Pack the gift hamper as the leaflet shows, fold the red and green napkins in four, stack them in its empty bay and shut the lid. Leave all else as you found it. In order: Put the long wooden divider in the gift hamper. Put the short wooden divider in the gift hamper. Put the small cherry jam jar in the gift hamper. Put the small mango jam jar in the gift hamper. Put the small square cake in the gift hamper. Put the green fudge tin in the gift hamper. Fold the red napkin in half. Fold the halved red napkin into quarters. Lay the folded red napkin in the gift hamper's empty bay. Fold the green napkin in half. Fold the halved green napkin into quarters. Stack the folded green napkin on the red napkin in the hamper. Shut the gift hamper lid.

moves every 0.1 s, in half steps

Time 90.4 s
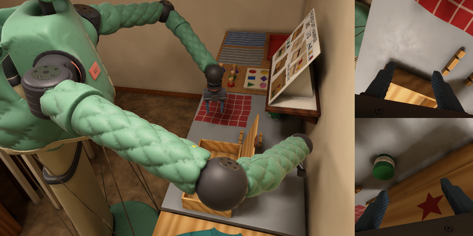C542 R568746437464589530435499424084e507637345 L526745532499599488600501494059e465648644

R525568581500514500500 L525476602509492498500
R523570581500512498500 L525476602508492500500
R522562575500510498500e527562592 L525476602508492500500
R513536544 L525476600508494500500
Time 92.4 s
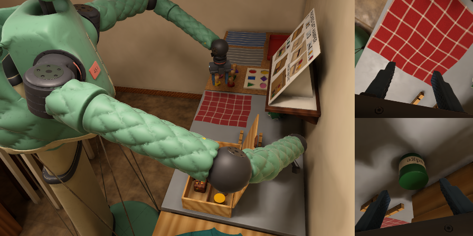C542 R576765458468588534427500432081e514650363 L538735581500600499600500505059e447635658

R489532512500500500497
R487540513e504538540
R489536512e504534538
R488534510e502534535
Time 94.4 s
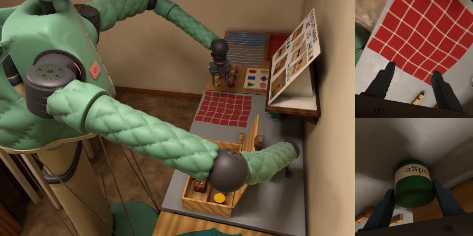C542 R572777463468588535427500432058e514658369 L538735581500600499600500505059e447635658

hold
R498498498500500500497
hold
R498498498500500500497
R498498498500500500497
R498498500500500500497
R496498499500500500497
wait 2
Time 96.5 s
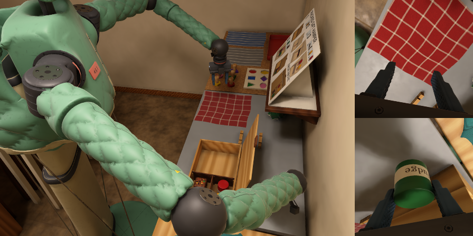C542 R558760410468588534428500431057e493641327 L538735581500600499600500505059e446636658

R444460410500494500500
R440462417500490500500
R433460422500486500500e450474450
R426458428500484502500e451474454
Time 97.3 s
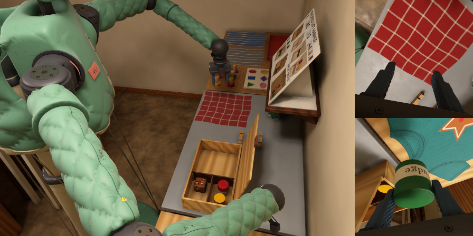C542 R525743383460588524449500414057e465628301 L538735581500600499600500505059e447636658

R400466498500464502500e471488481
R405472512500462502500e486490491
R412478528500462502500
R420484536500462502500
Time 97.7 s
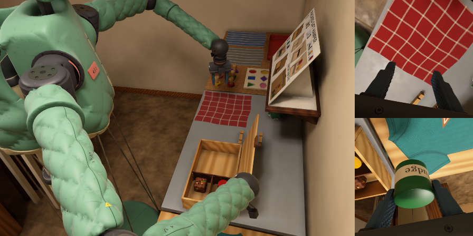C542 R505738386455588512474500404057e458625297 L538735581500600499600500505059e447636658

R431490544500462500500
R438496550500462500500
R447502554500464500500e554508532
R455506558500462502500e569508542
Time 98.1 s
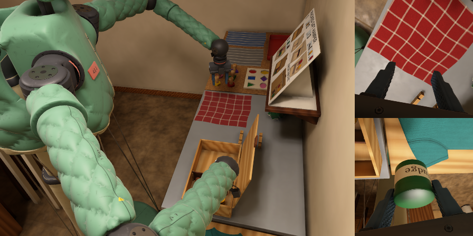C542 R493739396453588499502500400057e463626300 L538735581500600499600500505059e447636658

R464510560500462502500e575514549
R474516562500464500500e579520558
R479522565500462500500
R488526565502462500500
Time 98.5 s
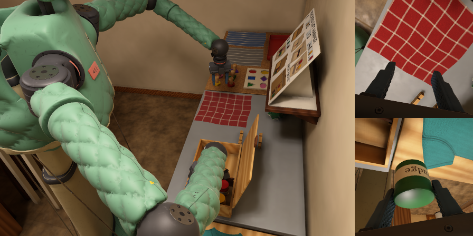C542 R488743410455588485530500405057e479630311 L539735581500600499600500505059e447636658

R498530567502462500500
R510536566500464500500
R518544567500462500500e588532603
R525544561500466500500
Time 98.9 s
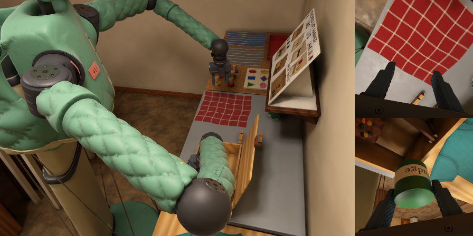C542 R491752425460588474555500417057e496637330 L538735581500600499600500505059e447636658

R518524539500478498500
R504506509
R497498495
hold
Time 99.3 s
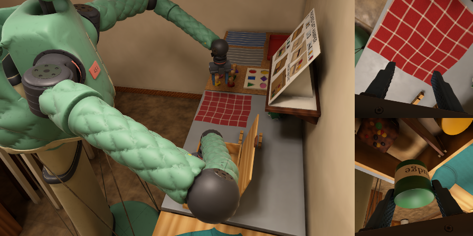C542 R493754428463588471561500420057e501639337 L539735581500600499600500505059e447635658

hold
hold
R500500500
R502500500
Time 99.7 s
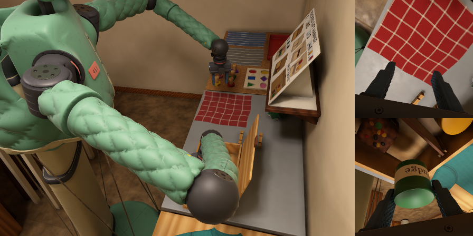C542 R493755428463588471560500420057e501639337 L538735581500600499600500505059e447636658

hold
hold
hold
R495516497
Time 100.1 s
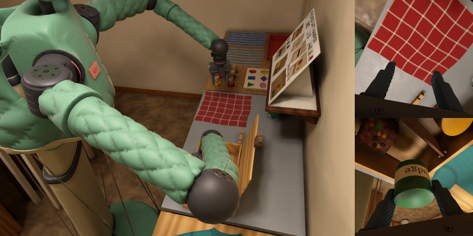C542 R493755428463588471560500420057e501639337 L538735581500600499600500505059e447636658

R493536496500500502500
R495550497
R498558498
R498562498e507536524
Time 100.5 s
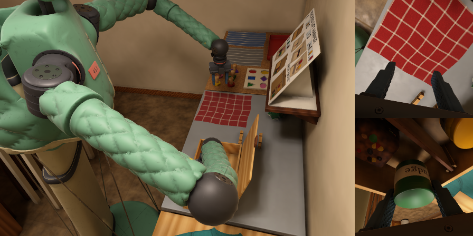C542 R493767428462588471560500420057e502646340 L539735581500600499600500505059e447636658

R498560498e507534524
R498544500e505530522
R498526500e503522515
R498510498e504510511
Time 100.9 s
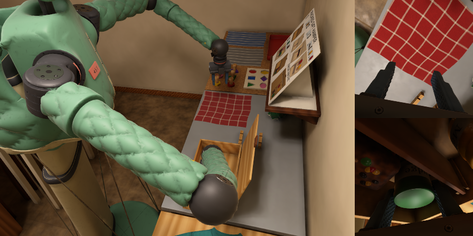C542 R493776428462588471560500420057e502651343 L538735581500600499600500505059e447636658

hold
R498498498
hold
R498498498500500500510
R498498498500500498505
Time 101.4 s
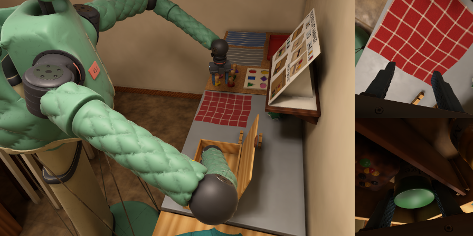C542 R493776428462588471560500420066e502651343 L538735581500600499600500505059e447636658

hold
hold
R496494499
R498472500
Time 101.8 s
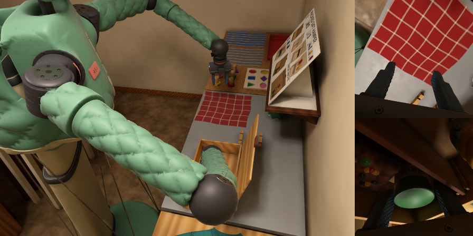C542 R493776428462588471560500420062e502651343 L538735581500600499600500505059e447636658

R498446498
R498434498
R498432498
R498426498e504458491
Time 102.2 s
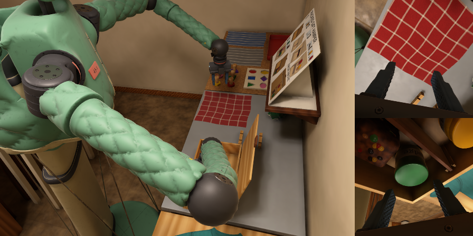C542 R493763428463588471560500420062e501644339 L538735581500600499600500505059e447636658

R497428497
R498454500
R498484500500500502500
hold
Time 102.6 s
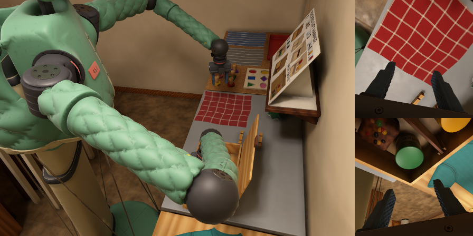C542 R493753428463588471560500420062e501638337 L538735581500600499600500505059e447636658

hold
R498498498
B500504498
B500510494
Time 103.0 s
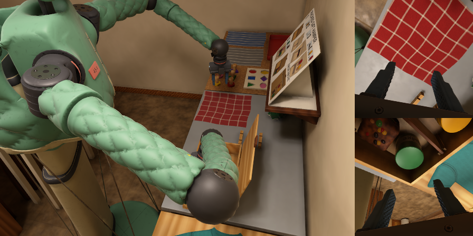C542 R493753428462588472560500420062e501639337 L539735581500600499600500505059e447636658

B500517490
B500525486
B500532482
B500537479
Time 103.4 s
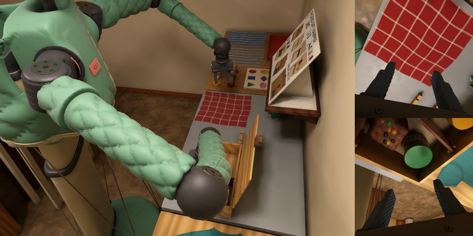C542 R490753433461588473557500418062e495639342 L543735584500600500600500501059e454636665

B500542477
B501547474
B501550471
B500552470
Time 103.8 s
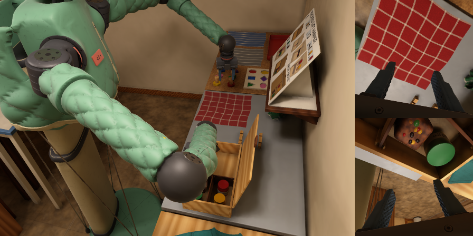C542 R486753444459588476550500414062e484639353 L550735591500600499600500493059e468636678

B500555469
B501554470
B501555469
B501553470
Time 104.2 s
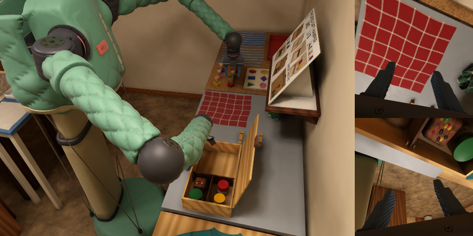C542 R482753458457588480542500409062e471639367 L560735598500600499599500484059e487636692

B501549472
B501547473
B500541476
B500536480
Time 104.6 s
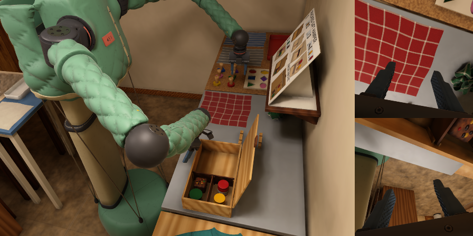C542 R480753469455588483535500406062e462639379 L569736603500600499597500476059e503636702

B500531483
R496498498 B500524486
B500517490
B500509495
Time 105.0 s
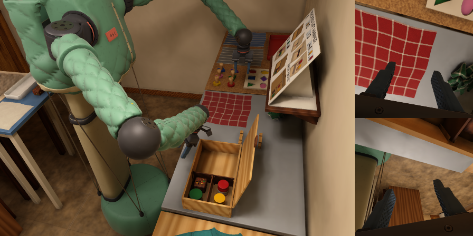C542 R479753475455588485531500405062e457639386 L573735605500600499596500472059e512636707

hold
hold
hold
hold
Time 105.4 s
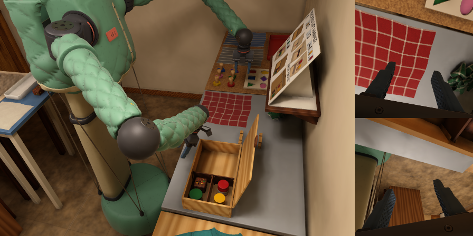C542 R479753475455588486530500405062e457639386 L573735604500600499596500472059e513636707

hold
L498498502
E490500
E476500
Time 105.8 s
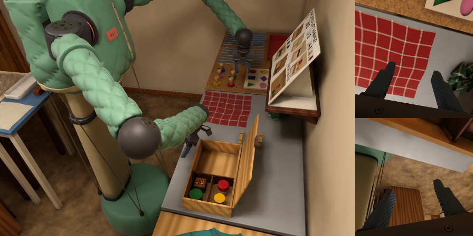C542 R479753476455588486530500405062e457639387 L574735605500600499596500472059e513636708

E469500
E476500
hold
hold
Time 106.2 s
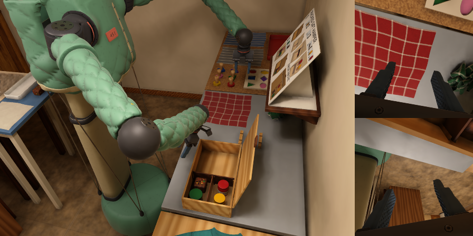C542 R479753475455588486530500405062e457639387 L573735604500600499596500472059e513636707

hold
hold
hold
hold
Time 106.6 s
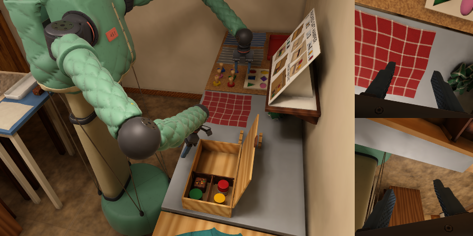C542 R479753476455588486530500405062e457639387 L573735605500600499596500472059e513636708

R534498522501524494497 L511528501500502500497
R574500550501550489500 L526562506500502502496
R591502560501558487496 L533580508502502501500
R592506558499556486500e532524529 L533576508502502501497
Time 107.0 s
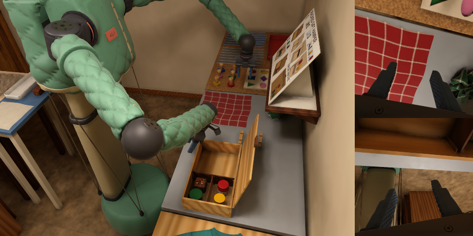C542 R489754482457590496507499400056e460642389 L577744606498600500596501471055e515640703

R592506558499558486500e537520534 L531576511
R590506558499558486497 L531572509500504500497
R589508559497558486500 L529574509
R589512559495558487497 L527568508502502500497
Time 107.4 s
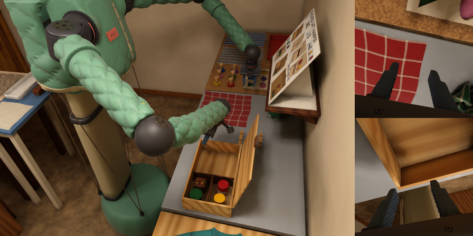C542 R510756495467594511466499406053e467646396 L585762608497600500595503469049e519648697

R587514561493558487500e548528552 L516542504e521524462
R587514561491558488496e554524559
R586514565489558490500e555526565
R582516566489560490500e554530569
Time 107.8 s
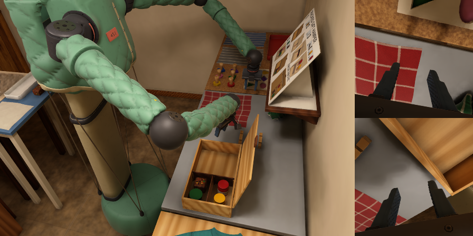C542 R532760510482597516425497433046e477651407 L588770609497600501595503469046e521650694

R578516565489558490500e556530577
R576518568488560493500e558530585 L498496499
R574518568486560495500
R573516571486560495500
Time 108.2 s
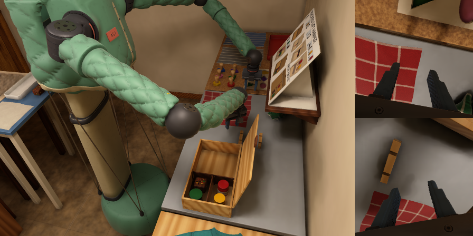C542 R549764525493599512404497472046e488656422 L588770609497600501595503468046e521650694

R569516572487560497500
R565518573485560499500e552530613
R563516573486560501500e550528621
R558514570488556501500e542528619
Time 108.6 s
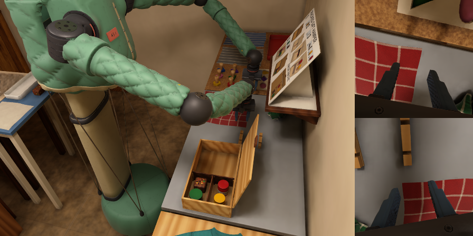C542 R564768540496600504401496517046e498661444 L588770609497600501595503468046e521650694

R534508545492534500500
hold
R497496495500502500500
R495496495
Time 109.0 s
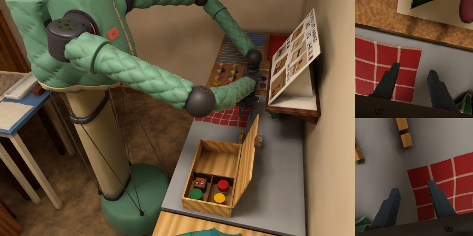C542 R569770546496600501405496532046e501663452 L588770609497600501595503468046e521649694

hold
hold
L499498502
L501498504
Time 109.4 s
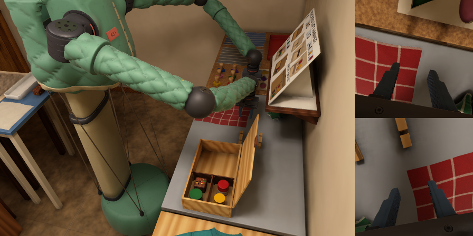C542 R569770546496600501405496532046e501663452 L588770609497600501595503469046e521650694

hold
R496496499
hold
hold
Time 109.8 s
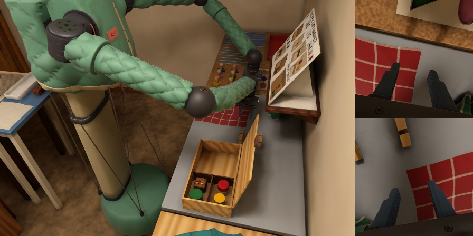C542 R568770546496600501405496532046e501663452 L589770609497600501595503469046e521649694

R497532497500500498490 L498532499500502502490
R495566497 L497566497
R496570499 L495568497
R498550500501500498500e496534534 L498548500
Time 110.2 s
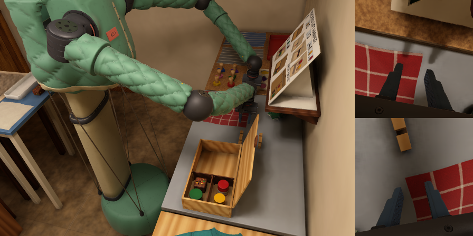C542 R568781546497600501405496532036e499670456 L588781609496600501595504468036e522655690

R498530499 L496530499
R495516497500500500490 L494518501500500498491
R492504500500500500500 L492504500
R488498503500500500492 L490498502500500500491
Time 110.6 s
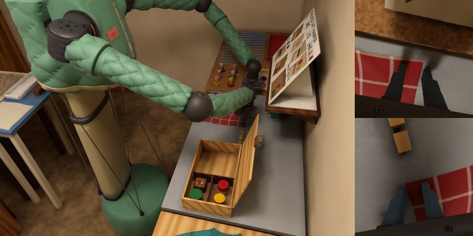C542 R568785546497600501405497532026e498672457 L588785609497600501595503468027e522658689

R488500503 L488498501
R490500500500500500491 L488500503500500500491
R488500501 L488498503
R488500501500500498495 L488500503500500500495
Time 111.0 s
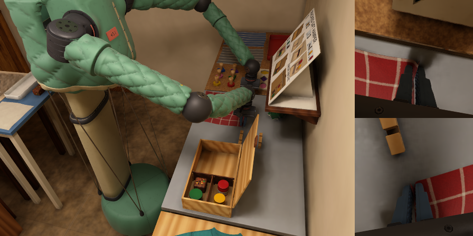C542 R566785547497600501405497532008e498672456 L586785610497600501595504468007e521657690

R488500501 L486500503
R488500501500500500500 L486500503
hold
hold
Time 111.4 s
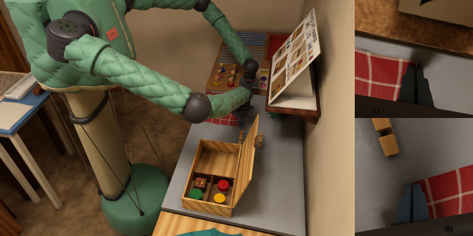C542 R564785547497600501405497532002e498672456 L585785610497600501594503467002e520657691

hold
hold
hold
R494480499 L492480502
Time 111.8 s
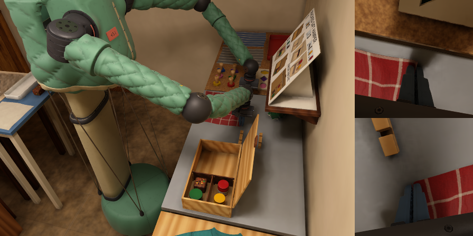C542 R564785547497600501405497532002e498672456 L585785610497600501594503467002e520657691

R488460501 L486460503
R481444505e508478492 L479444505
R469438508e509472487 L469436508e495472520
R457434511e507472486 L459432510
